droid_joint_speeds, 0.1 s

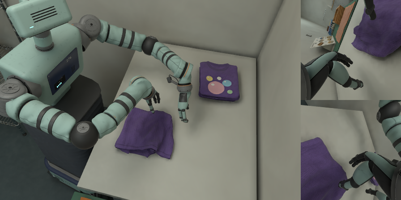R joints 94 24 -76 89 -120 67 139, 484 121 85, 36 -12 -92, -20 96 -21, 57, tips 13 4 105, 18 74 105, 3 74 106. L joints 63 42 -34 83 95 -83 -22, 628 144 85, 31 11 -94, -21 98 5, 55, tips 13 -5 105, 18 -73 106, 4 -73 105. Torso joints 222. Base. Camera 774 -514 1018, -27 55 -79, 90 44 0

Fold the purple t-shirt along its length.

[-0.03, -0.06, 0.00, -0.19, 0.09, -0.03, -0.16, 0.29, 0.000, 0.000, 0.000, 0.000, 0.000, 0.000, 0.000, 0.000, 0.000, 0.03, -0.08, 0.00, -0.22, 0.02, 0.02, -0.15, 0.31, 0.000, 0.000, 0.000, 0.000, 0.000, 0.000, 0.000, 0.000, 0.000, 0.000, -0.007, -0.001, 0.00]
